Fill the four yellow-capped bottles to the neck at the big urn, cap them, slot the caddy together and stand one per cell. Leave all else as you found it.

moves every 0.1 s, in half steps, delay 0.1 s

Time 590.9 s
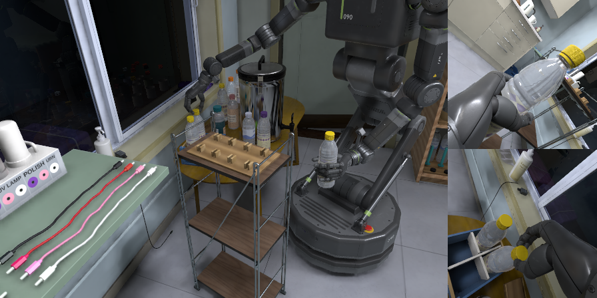C530 R461648602500600504406501467023t514528624i523565625m507566625r490543556l478542551e550574641 L579663498400501509509503600027t516479624i524425628m504449615r488449617l472409608e672603518

Rt504529489i498486496
R499500498t501515496i499493498m499492497
R500502500t499500500i500499500m500500501
R502504499t499499500i500501500m500501500
Rt499499500i500502500m501502500
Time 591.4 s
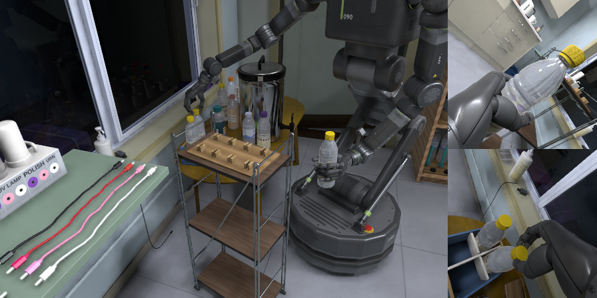C530 R461648602500600504406501467024t515527624i523566625m506566625r490543556l478542551e550574641 L579663498400501509509503600027t516479624i524425628m504449615r488449617l472409608e672603517

Rt500499500i500503500m500503500
Rt500498500i500503500m500504500
Rt500491499i500509500m500508499r500499502l500500502
Rt500491499i500507500r500498506l501498505
Rt500492500m500504500r500499504l501497506
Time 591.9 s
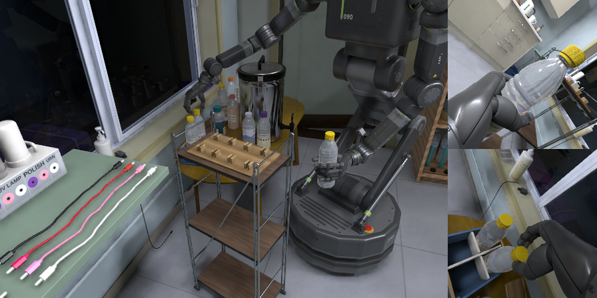C530 R461649602500600504406501467035t515521624i523571625m507572625r490543556l478542551e550575640 L579663498400501509509503600027t516479624i524425628m504449615r488449617l472409608e672603517

Rt501498500r500499503l500499503
R501496497t501501500r500498504l500500502
R501490497t500503500l500500502
R501482502500502500500
R501474506500504500500r500500502
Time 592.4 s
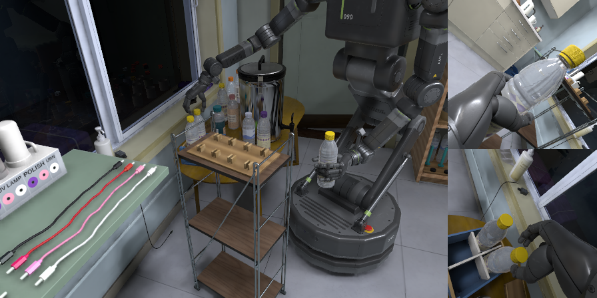C530 R461648602500600504406501467045t515516624i523576625m507576625r490539564l478540557e550574641 L579663498400501509509503600027t516479624i524425628m504449615r488449617l472409608e672603518

R506470515500508500500l501500501
R510466527500514500500r500501501
R514468544500522500500r500501501
R518472560500530500500l500499501
R522478572500536500500
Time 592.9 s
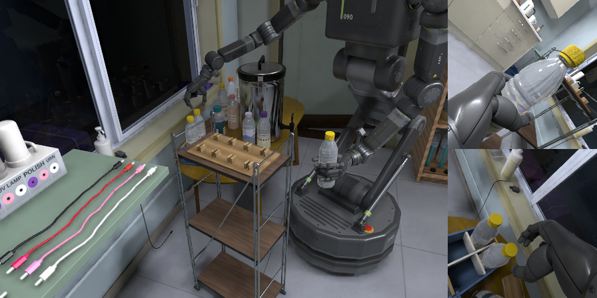C530 R463641608500600504403501476044t515517624i523576625m507576625r490540566l479540559e553571646 L580663498400501509509503600027t516479624i524425628m504449615r488449617l472409608e672603518

R526482579501540502500
R528488583501542502500
R527492585498542501500
R526494583498542501500
R527496585500542500500
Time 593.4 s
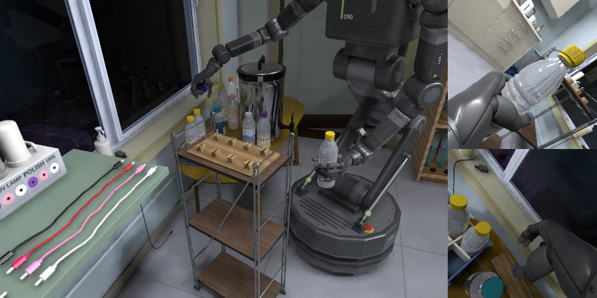C530 R469638627500600503400500508044t515517624i523576625m507576625r490540566l478539560e564570654 L580663498400501509509503600027t516479624i524425628m504449615r488449617l472409608e672603517

R526496583500542500500
R526496583500542500500
R526498583500542500500
R527498585500542500500
R527498585500542500500
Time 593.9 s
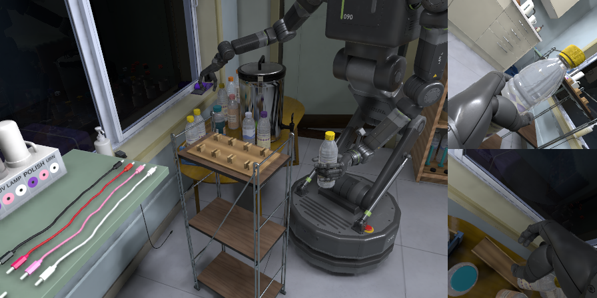C530 R476637648500600501409500543044t515517624i523576625m507576625r490540566l478539560e573572656 L580663498400501509509503600027t516479624i524425628m504449615r488449617l472409608e672603517

R526498583500540500500
R526500583502542499500e514504501
R526502583501542502500e510502502
R528504583501542502500
R529506584500542500500
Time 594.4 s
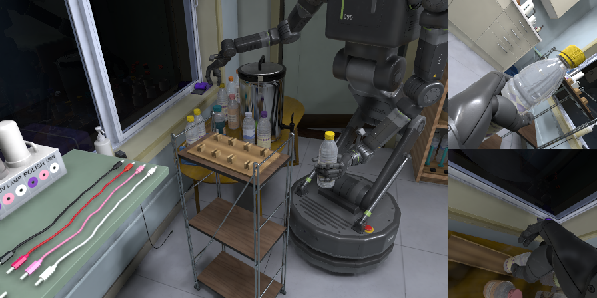C530 R483637669500600501430500571044t515517624i523576625m507576625r490540566l478539560e578574656 L579663498400501509509503600027t516479624i524425628m504449615r488449617l472409608e672604518

R527508581500540500500
R523506574500538500500
R520506564500532500500
R515504553500526500500
R511500537503518501500
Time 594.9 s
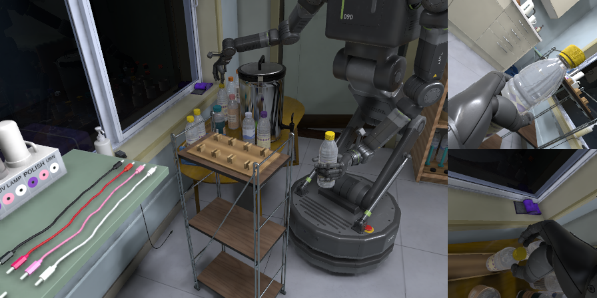C530 R489640688500600500456500590044t515517624i523576625m507576625r490540566l478539560e577575655 L580663498400501509509503600027t516479624i524425628m504449615r488449617l472409608e672603517

R507498517503510501500
hold
hold
hold
R499504494499490498500
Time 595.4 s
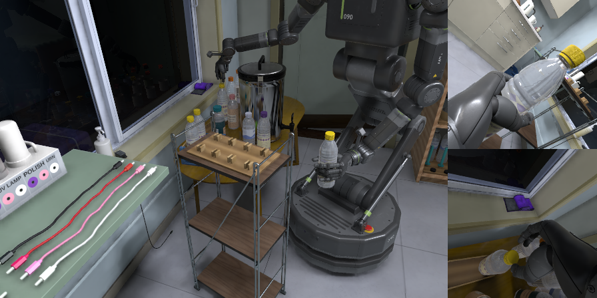C530 R491640693500600500464500593044t515517624i523576625m507576625r490540566l478539560e576575654 L580663498400501509509503600027t516479624i524425628m504449615r488449617l472409608e672603517

R500510491499482498500
R502520492499482498500
R503526494500488500500
R502530495500494500500
R500526496
